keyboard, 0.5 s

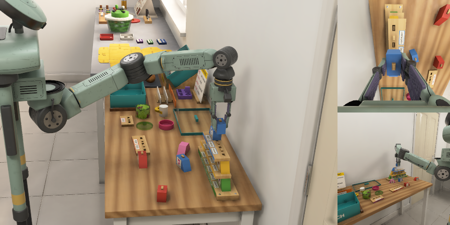R 205 716 1560, 0 100 0, -99 0 -13, 31. Base. Camera 926, 1 40 92, 100 -3 0

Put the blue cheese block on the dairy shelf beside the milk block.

> d1 f9 x31
